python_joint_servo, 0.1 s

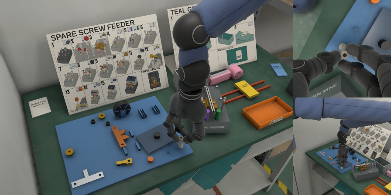R joints 79 47 -113 118 -65 -21 147, 560 -250 69, 0 0 -100, 98 18 0, 0, tips 0 -13 176, 15 15 179, -15 3 175. Torso joints 898. Base. Camera 268 198 734, 52 -51 -69, -69 -72 0
arm.servo_j([1.372, 0.827, -1.978, 2.052, -1.127, -0.371, 2.562])
arm.gripper.move(0.000)
arm.move_thumb(0.000, -0.013, 0.176)
arm.move_index(0.015, 0.015, 0.179)
arm.move_middle(-0.015, 0.003, 0.175)
torso.move(0.898)
base.move(0.000, 0.000, 0.000)

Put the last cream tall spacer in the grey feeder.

arm.servo_j([1.388, 0.832, -1.975, 2.067, -1.142, -0.361, 2.575])
arm.move_thumb(0.000, -0.003, 0.172)
arm.move_index(0.015, 0.001, 0.174)
arm.move_middle(-0.015, 0.003, 0.174)
